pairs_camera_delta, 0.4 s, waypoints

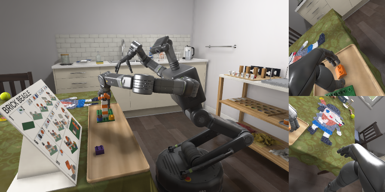R -160 -191 1431, 2 96 27, -99 6 -12, 96, tips 15 -12 123, 21 106 124, 4 106 125, -13 107 122, -28 104 102. L -245 58 1203, 2 96 27, 37 24 -90, 45, tips 15 -16 124, 24 -77 125, 6 -76 126, -10 -41 66, -21 -39 59. Base. Camera 403, -2 -96 -27

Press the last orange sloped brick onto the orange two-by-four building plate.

R: position x=+0 y=+0 z=+0 rotation rx=+0.1 ry=+0.0 rz=+0.1 | L: position x=+0 y=+3 z=+1 rotation rx=+0.1 ry=+0.5 rz=+0.2 grip=-6 thumb thumb_x=+0 thumb_y=-4 thumb_z=+0 index index_x=+0 index_y=+4 index_z=+0 middle middle_x=+0 middle_y=+4 middle_z=+0 ring ring_x=+0 ring_y=+0 ring_z=+0 little little_x=+1 little_y=+0 little_z=+0 | base forward=-1 left=+0 turn_left=+0.0
